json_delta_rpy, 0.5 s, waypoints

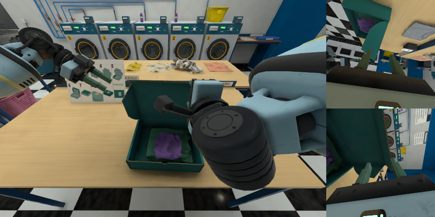R 455 -85 333, 95 -3 -31, 31 -1 95, 55. L 577 228 299, -1 -76 -65, 100 0 -1, 50. Base. Head 0 42. Camera 190 0 515, 74 0 -67, 0 -100 0

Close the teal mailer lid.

{"right": {"position": {"x": -3.3, "y": -10.2, "z": 6.7}, "rotation": {"roll": 0.9, "pitch": 5.3, "yaw": 1.3}}, "left": {"position": {"x": 1.3, "y": -0.8, "z": -0.2}, "rotation": {"roll": 0.0, "pitch": 0.0, "yaw": -0.5}}, "base": {"forward": 0.1, "left": -0.1, "turn_left": 0.0}}
